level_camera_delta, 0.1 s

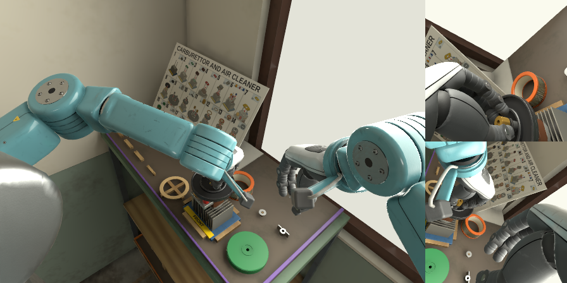R 148 355 283, 0 100 0, -16 0 99, 22, tips 15 28 125, 24 65 125, 7 66 126. L 34 453 406, -18 97 16, -50 5 -86, 12, tips 15 -33 124, 23 -61 125, 6 -61 125. Base. Camera 620, 2 64 77, 100 -4 0

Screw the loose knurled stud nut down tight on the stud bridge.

R499500500500500500501t500500500i500500500m500500500 L497500500501537500488t502478490i499509496m499509495 B500500500
